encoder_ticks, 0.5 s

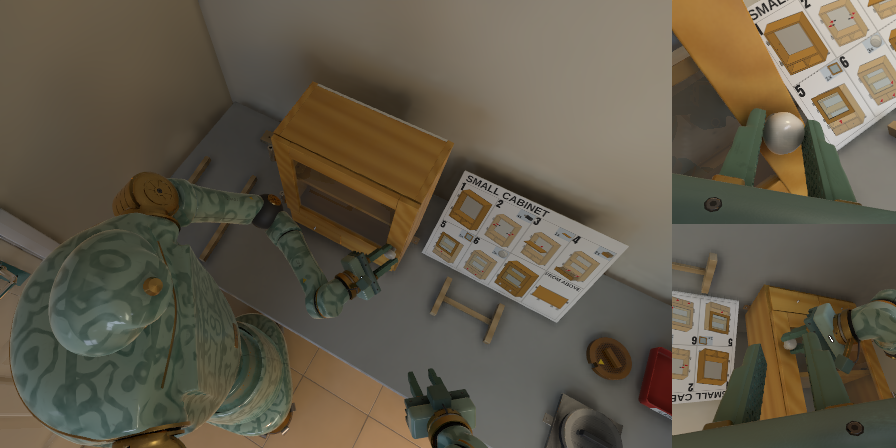R joints 66 34 -28 85 138 -128 0, 535 -190 328, 2 66 -75, -100 5 2, 30. L joints 48 14 -72 97 6 -125 -90, 563 113 199, 88 44 -15, 27 -75 -61, 30. Torso joints 358. Base. Camera 363 -218 1181, 8 41 -91, 98 -20 -1
2797,2436,1735,3012,3613,589,2047,30,2599,2208,1225,3154,2112,630,1023,30,358,0,0,2048

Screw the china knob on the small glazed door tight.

2798,2435,1734,3011,3613,589,2048,30,2613,2220,1212,3155,2130,632,976,27,358,0,0,2048
